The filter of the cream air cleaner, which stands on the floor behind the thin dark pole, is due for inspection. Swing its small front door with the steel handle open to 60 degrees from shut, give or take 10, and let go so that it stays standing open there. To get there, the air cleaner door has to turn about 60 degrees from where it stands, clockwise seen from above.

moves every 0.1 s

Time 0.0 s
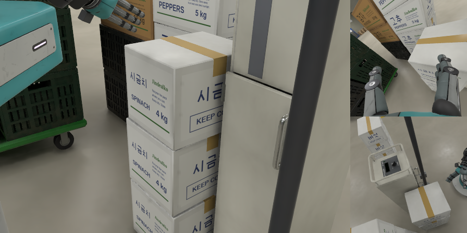C529 R467539461523537590584539462106t500436622i519562623m500562623r481562623

hold
R503500498501502501500t500503500i500496500m500496500r500496500
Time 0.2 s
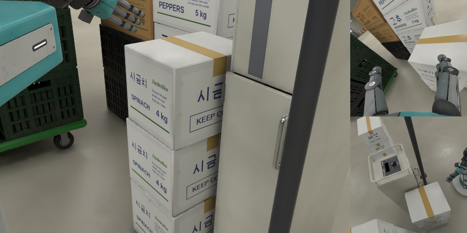C529 R467539461523537590584539462106t500436622i519562623m500562623r481562623

R508501495502504503500t500507500i500493500m500493500r500493500
R515500491503508505500t500510500i500490500m500490500r500490500
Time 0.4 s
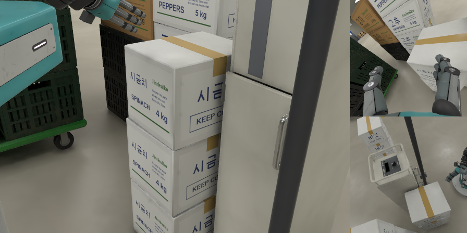C529 R469539460526536590581542460101t500441622i519557624m500557624r481557624

R521500487503512506500t500511499i500490499m500490499r500490499
R526500484500514506500t500509499i500490499m500490499r500490499
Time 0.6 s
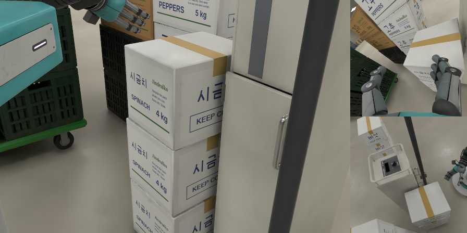C529 R475539457533535588575547453088t500447622i519550623m500550623r481550623

R529502482496515507500t500508500i500490500m500490500r500490500
R532504480493515508500t500506500i500489500m500489500r500489500
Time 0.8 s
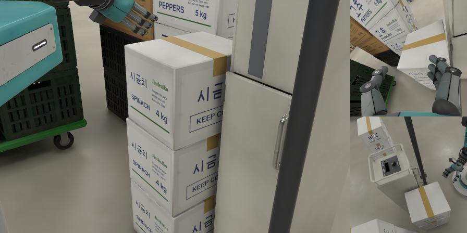C529 R481540453541540582566549443079t500451622i519545623m500545623r481545623

R535507477491513508500t500506500i500488500m500488500r500488500
R537510475490511507500t500507500i500488500m500488500r500488500
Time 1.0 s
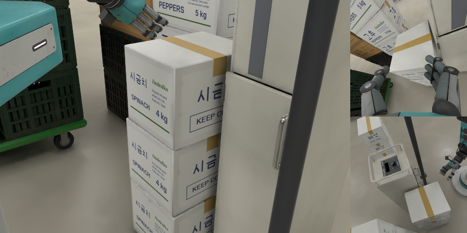C529 R489542447545548575558548434069t500454622i519537623m500537623r481537623

R539514475489511506500t500508499i500489500m500489500r500489500
R540518475488510506500t500509499i500495500m500495500r500495500
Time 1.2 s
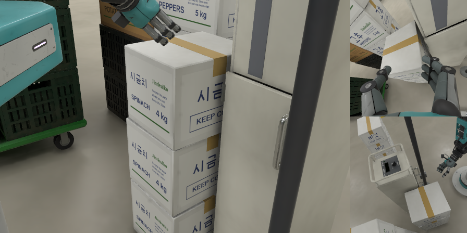C529 R497545442549556567551544426059t500458622i519531623m500531623r481531623

R539521475488509505500t500510500i500495500m500495500r500495500
R539523476488509504500t500510500
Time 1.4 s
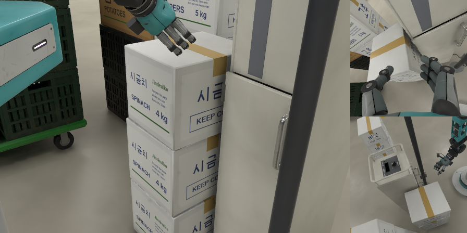C529 R506550436551563559544539419052t500463622i519530623m500530623r481530623

R537526478487510502500t500502500i500499500m500499500r500499500
R536528478487511501500t500507499i500494499m500494499r500494499
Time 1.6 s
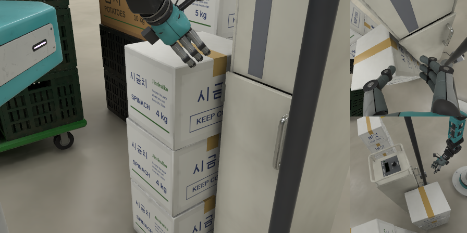C529 R514556432554569548537532413048t500466622i519529623m500529623r481528623

R535529479487511500500t500501500i500499500m500499500r500499500
R534531479487512498500t500505500
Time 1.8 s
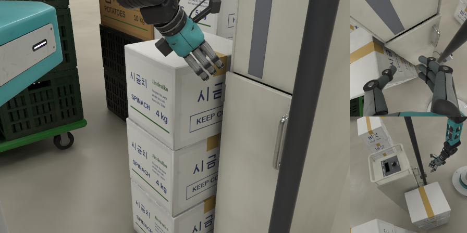C529 R522562427557573537530524407044t500468622i519526623m500526623r481526623

R533532479488512497500t500508499i500498500m500498500r500498500
R530531481489512496500t500515497i500494499m500494499r500494499
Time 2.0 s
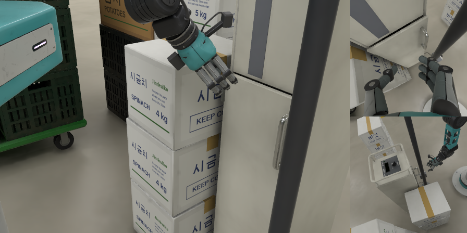C529 R529569422562574526522515404040t500472621i519526623m500526623r481526623

R527528483489511496500t500501500i500501500m500501500r500501500
R520523488491509496500
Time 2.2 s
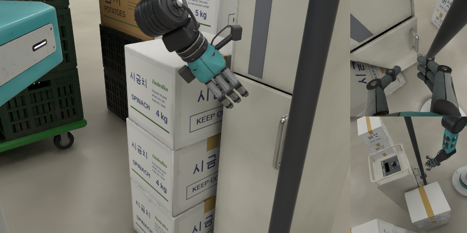C529 R534575418565574515514507401034t500476621i519525623m500525623r481525623

R515518491494507496500
R508511495497504497500
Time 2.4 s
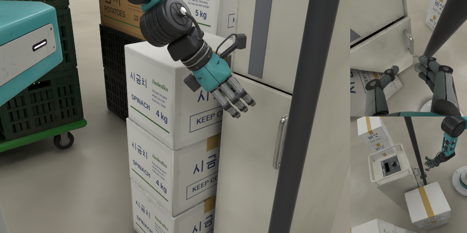C529 R537578417568573509510503401040t500472621i519527623m500527623r481527623

R503504498
hold
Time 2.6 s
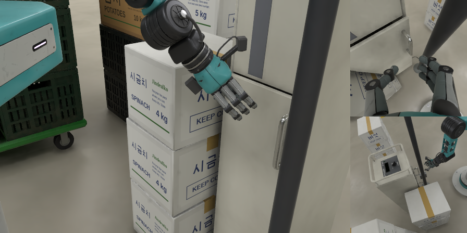C529 R537578416568572509510503400041t500472621i519527623m500527623r481527623

hold
R506509500499502499500t500502500i500498500m500498500r500498500
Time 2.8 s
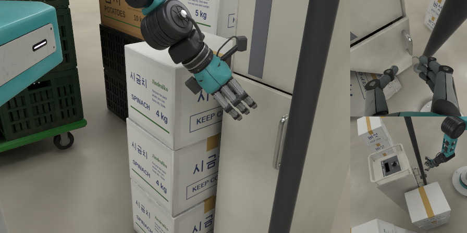C529 R537579416569572508509503400041t500471621i519527623m500527623r481527623

R513518500498504498500t500505500i500495500m500495500r500495500
R520527501498505496500
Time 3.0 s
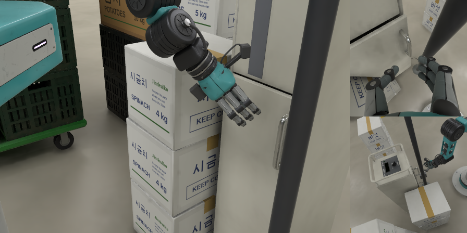C529 R541583416570571505506501400036t500474622i519525623m500525623r481525623

R525532502498506494500t500501500i500499500m500499500r500499500
R528535502498506494500t500505499i500498500m500498500r500498500
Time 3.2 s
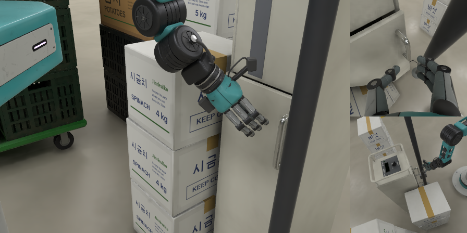C529 R547591417573568500501499400034t500475622i519524623m500524623r481524623

R529533502499506494500t500501500i500499500m500499500r500499500
R528527502500505494500t500502500
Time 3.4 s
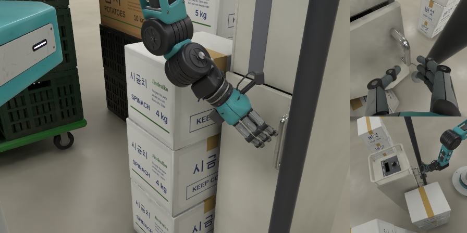C529 R553597417576565497497499400032t500476621i519523623m500523623r481523623

R525521501500503495500t500506498i500496499m500496499r500496499
R520516500500502496500t500501500i500499500m500499500r500499500
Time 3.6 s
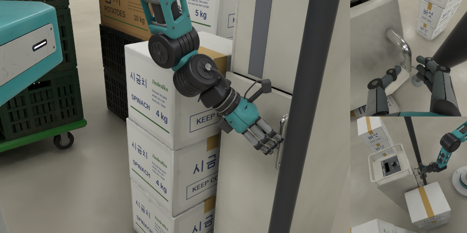C529 R558601417578562495495499400028t500479621i519521623m500521623r481521623

R514512499500501497500t500504500i500498500m500498500r500498500
R509507500501501498500t500500502i500499501m500499501r500499501
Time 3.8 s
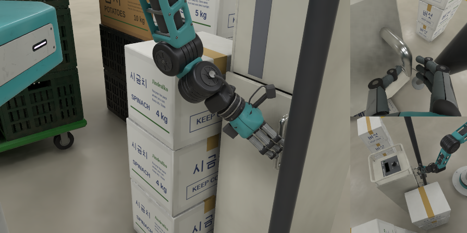C529 R561604417579561494494499400027t500479621i519521623m500521623r481521623

R505504499t500503501i500496500m500496500r500496500
Rt500504500i500495500m500495500r500495500
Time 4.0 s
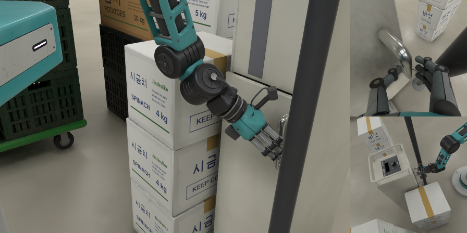C529 R562604417579560494493499400024t500480622i519519623m500519623r481519623

Rt500505500i500495500m500495500r500495500
R500500500t500505500i500495500m500495500r500495500
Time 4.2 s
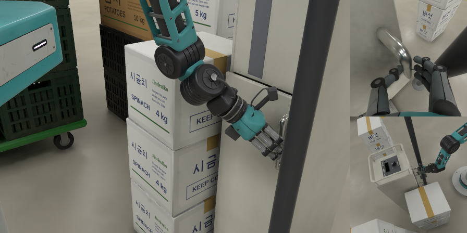C529 R562604417579560494493499400019t500483622i519516623m500516623r481516623

Rt500505500i500495500m500495500r500495500
Rt500505500i500495500m500495500r500495500
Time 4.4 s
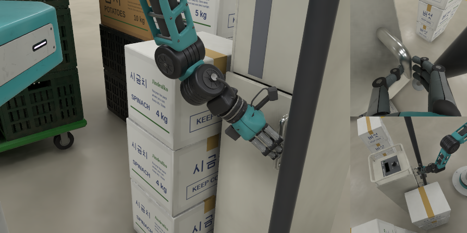C529 R562604417579560494493499400013t500485622i519513623m500513623r481513623

Rt500505500i500495500m500495500r500495500
Rt500505500i500495500m500495500r500495500
